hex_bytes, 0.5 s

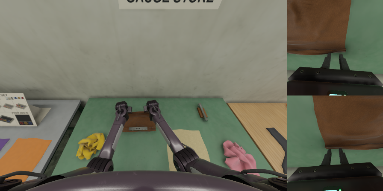R 54 737 460, -2 93 36, -99 1 -10, 24. L -149 737 449, 0 93 36, -100 -1 3, 26. Base. Head 0 49. Camera 1652, 0 75 66, 100 0 0

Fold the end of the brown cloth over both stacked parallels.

7DC7FE80B81A7D88A8C777E58058107E97DD74DC37800800800800800
